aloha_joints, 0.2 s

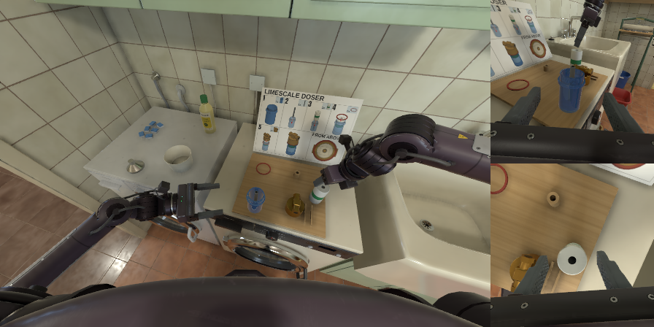R joints 119 73 -124 126 -67 -8 -51, 441 -280 138, 30 6 -95, 19 -98 0, 66. L joints -17 54 -8 118 -42 30 -151, 375 94 134, 21 -97 -14, -98 -22 0, 85. Torso joints 766. Base. Camera 130 1 621, 63 1 -78, 1 -100 0
[-0.291, 0.942, -0.137, 2.065, -0.740, 0.521, -2.630, 0.77, 2.071, 1.271, -2.158, 2.198, -1.164, -0.147, -0.883, 0.60, 0.766, 0.000, 0.000, 0.000]

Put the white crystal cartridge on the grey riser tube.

[-0.291, 0.943, -0.136, 2.066, -0.740, 0.520, -2.628, 0.77, 2.018, 1.268, -2.159, 2.190, -1.127, -0.184, -0.897, 0.60, 0.765, 0.000, 0.000, 0.000]
